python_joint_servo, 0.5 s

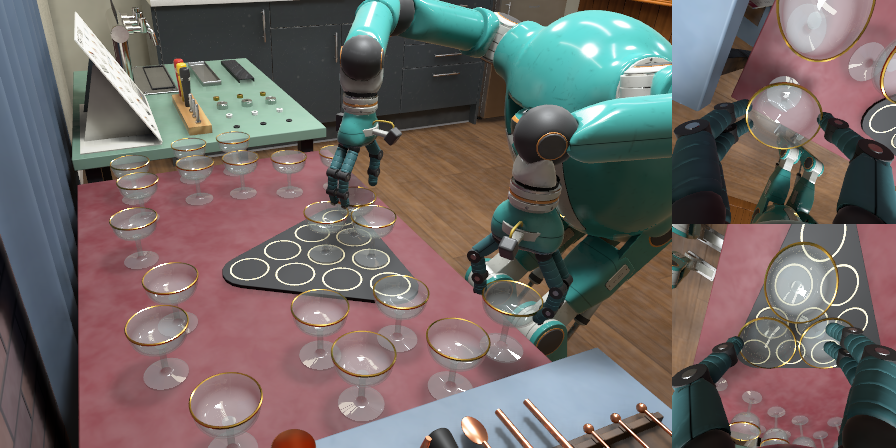R joints 137 25 -96 62 113 -81 27, 572 75 851, 1 2 -100, 82 58 2, 91, tips 0 -55 145, 12 53 147, -12 54 147. L joints 118 103 -90 104 -77 82 -31, 477 429 833, 0 0 -100, 55 -83 0, 72, tips 0 46 145, 12 -43 146, -12 -43 146. Torso joints 327. Base. Camera 908 927 1290, -29 -82 -49, -95 32 1
right.servo_j([2.391, 0.439, -1.668, 1.075, 1.973, -1.414, 0.473])
right.gripper.move(0.091)
right.move_thumb(0.000, -0.055, 0.145)
right.move_index(0.012, 0.053, 0.147)
right.move_middle(-0.012, 0.054, 0.147)
left.servo_j([2.058, 1.802, -1.570, 1.819, -1.344, 1.424, -0.536])
left.gripper.move(0.072)
left.move_thumb(0.000, 0.046, 0.145)
left.move_index(0.012, -0.043, 0.146)
left.move_middle(-0.012, -0.043, 0.146)
torso.move(0.327)
base.move(0.000, 0.000, 0.000)

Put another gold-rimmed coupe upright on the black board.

right.servo_j([2.383, 0.689, -1.716, 1.255, 1.969, -1.390, 0.418])
right.gripper.move(0.092)
right.move_thumb(0.000, -0.056, 0.145)
right.move_index(0.012, 0.054, 0.147)
left.servo_j([2.176, 1.608, -1.540, 1.827, -1.316, 1.508, -0.224])
left.gripper.move(0.057)
left.move_thumb(0.000, 0.037, 0.145)
left.move_index(0.012, -0.036, 0.146)
left.move_middle(-0.012, -0.034, 0.146)
